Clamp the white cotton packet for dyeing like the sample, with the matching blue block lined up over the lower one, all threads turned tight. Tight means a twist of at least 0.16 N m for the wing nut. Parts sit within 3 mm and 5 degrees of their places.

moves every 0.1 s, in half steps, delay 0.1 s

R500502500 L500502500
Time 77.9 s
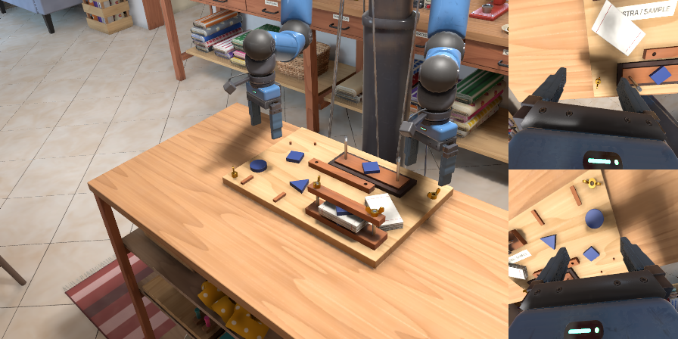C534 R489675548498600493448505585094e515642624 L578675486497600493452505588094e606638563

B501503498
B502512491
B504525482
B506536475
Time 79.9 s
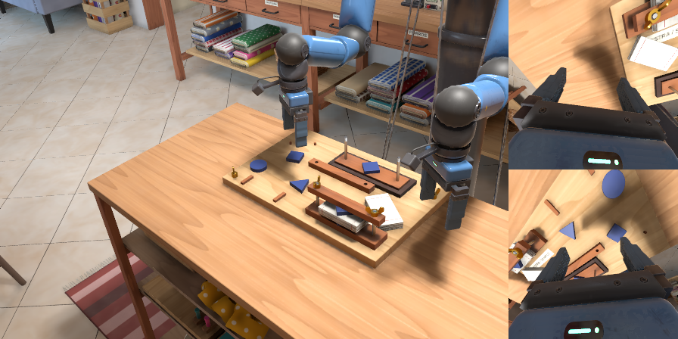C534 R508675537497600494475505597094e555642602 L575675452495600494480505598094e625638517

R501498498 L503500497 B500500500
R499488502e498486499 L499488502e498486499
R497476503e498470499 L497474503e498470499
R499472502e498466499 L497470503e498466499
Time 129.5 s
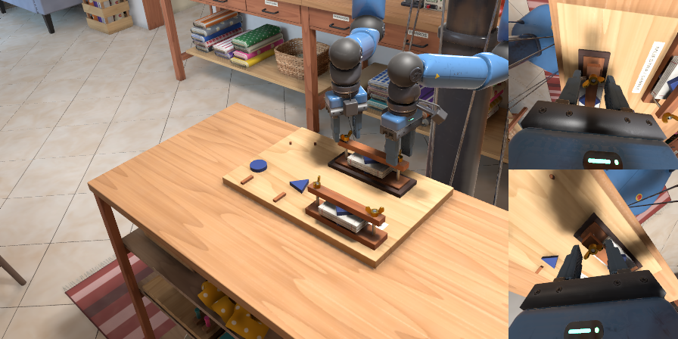C534 R541681540501600500596499528045e567639614 L569681511500600500431500428044e640639543

R500502500499382502500 L500504500500382500500
R500502500499382502500 L500502500500384500500
R500502500500384500500 L500502500500384500500
R500502500500384500464 L500502500500382500464
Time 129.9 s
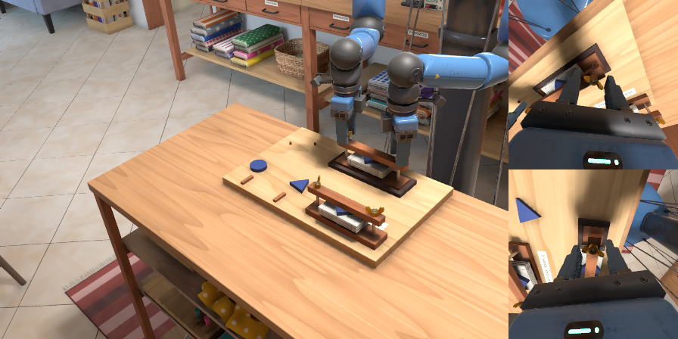C534 R541681540500600500547500588045e567639614 L569681511500600500502500400044e640639543

R500502500500382500500 L500502500500382500500
R500502500500390500461 L500502500500392500461
R500502500500432500500 L500502500500434500500
L500502500500476500500
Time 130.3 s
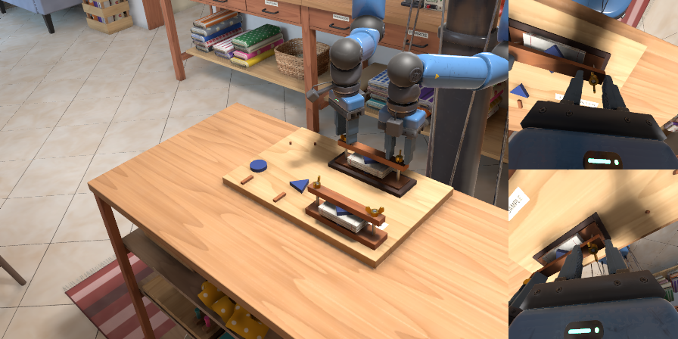C534 R541681540500600500462500592042e567639614 L569681511500600500579500439036e640639543

hold
hold
hold
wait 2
R501502498500550500500 L500502500499550502500
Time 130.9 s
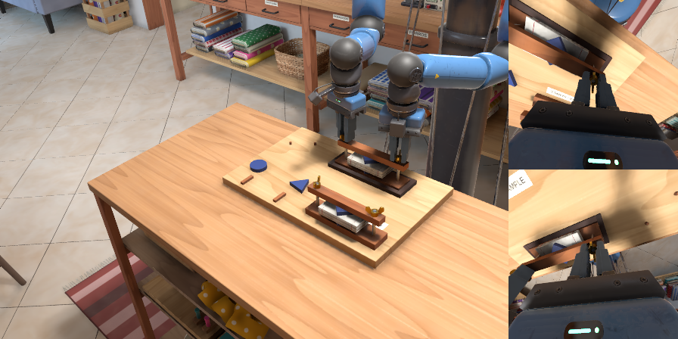C534 R541681540500600500445500583016e567639614 L569681511500600500589500455015e640639543

R501502498500600500500 L500502500500600500500
R500504500500614500500 L500502500500616500500
R500504500500616500500 L500502500500618500500
R500504500500618500500 L499502502500618500500
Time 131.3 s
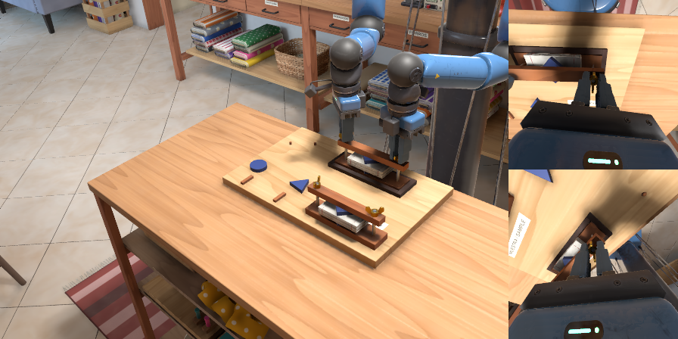C534 R541681540500600500500500600016e567639614 L569681511500600500549500413015e641639543

R500504500500618500500 L499502502500616500500
R500504500500618500500 L499502502500618500500
R500504500500618500500 L500502500500618500500
R500504500500618500500 L500502500500618500500
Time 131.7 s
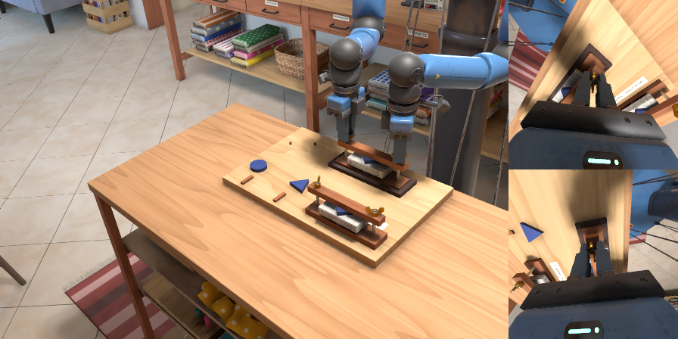C534 R541681540500600500578500562016e567639614 L569681511500600500462500407015e641639543

R500504500500616500500 L499502502500616500500
R500504500500616500500 L499502502500618500500
R500504500500618500500 L500502500500618500500
R500504500501618498500 L500502500500618500500
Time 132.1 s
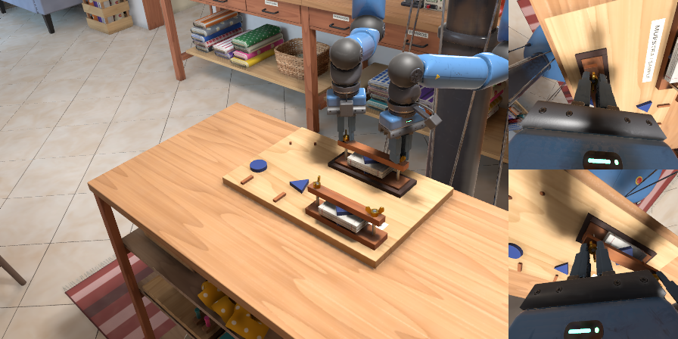C534 R541681540500600500597500478016e567639614 L569681511500600500404500472015e640639543

R500504500501610498529 L500502500500610500530
R500504500500568500500 L500502500499568502500
R500502500500524500500
hold
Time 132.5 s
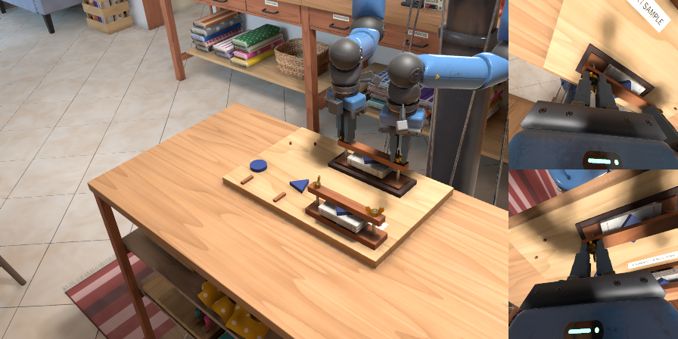C534 R541681540500600500557500418021e567639614 L569681511500600500410500544015e641639543

R500502500 L500502500500500500500
hold
hold
hold
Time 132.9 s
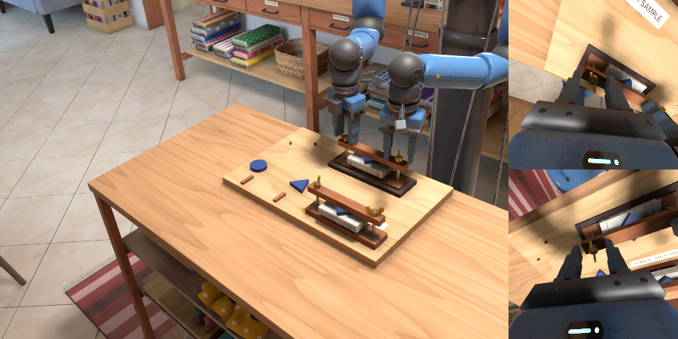C534 R541681540501600500555500417045e567639614 L569681511499600500411500545045e641639543

R500502500500492500500 L500502500500492500500
R500502500500450500500 L500502500500450500500
R501502498500406500500 L500502500500406500500
R501502498500386500500 L499502502500386500500
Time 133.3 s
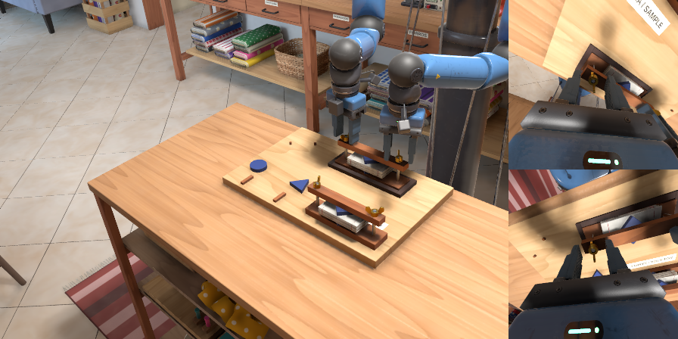C534 R541681540501600500562500421045e567639614 L569681511499600500407500538045e641639543

R500502500500382500500 L500502503500382500500
R500502500500382500500 L502502501500384500500
R500502500498384499500 L500504500502384501500
R500502500498384499500 L500502500502382501500
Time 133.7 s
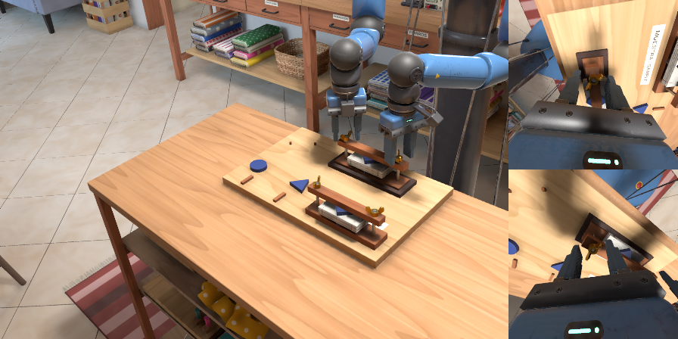C534 R541681539500600500600500507045e567639613 L569681511500600499416499445045e641639543

R500504500499382502500 L500502500501382498500
R500502500499382502500 L500502500500382500500
R502502501500382500500 L500502500500382500500
R500502500500384500500 L500502500500384500500
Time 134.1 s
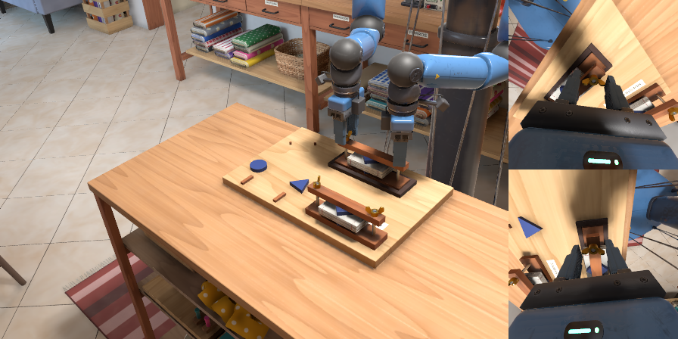C534 R541681539500600500557500582045e567639614 L569681511500600500491500400045e641639543

R500502500500384500464 L500502500500384500463
R500502500500382500500 L500504500502382501500
R500502500500390500461 L500504500502390501460
R500502500500432500500 L500502500500432500500
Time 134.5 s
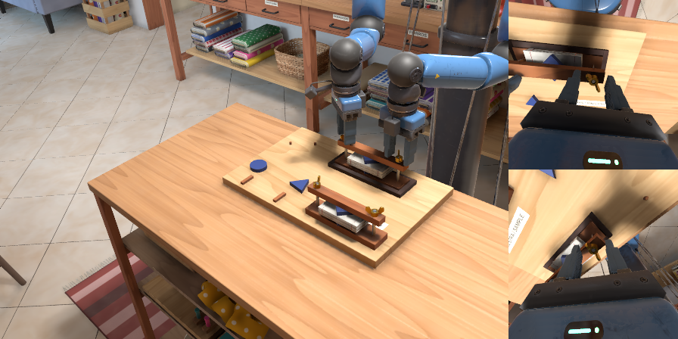C534 R541681539500600500483500598044e567639613 L569681511500600500564500423045e641639543

hold
hold
hold
hold
R500502500500550500500 L500502500500550500500
